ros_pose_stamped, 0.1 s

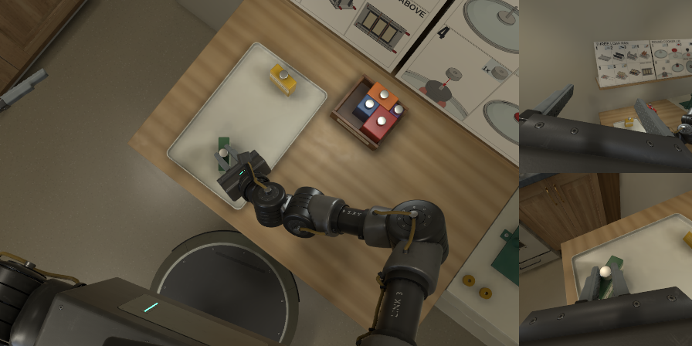R 439 118 914, 39 71 -59, 88 -48 0, 20. L 420 416 1384, 86 -50 -7, -50 -83 -26, 110. Camera 285 -33 2123, 12 5 -99, 37 -93 0
right_pose: {position: {x: 0.4393, y: 0.1182, z: 0.9136}, orientation: {x: -0.768, y: -0.454, z: -0.389, w: 0.230}}
right_gripper: {position: 0.0205}
left_pose: {position: {x: 0.4195, y: 0.4162, z: 1.3837}, orientation: {x: 0.675, y: -0.281, z: 0.676, w: 0.091}}
left_gripper: {position: 0.1100}

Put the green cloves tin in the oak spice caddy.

right_pose: {position: {x: 0.4402, y: 0.1165, z: 0.9345}, orientation: {x: -0.768, y: -0.454, z: -0.389, w: 0.230}}
right_gripper: {position: 0.0000}
left_pose: {position: {x: 0.4194, y: 0.4162, z: 1.3838}, orientation: {x: 0.675, y: -0.281, z: 0.676, w: 0.091}}
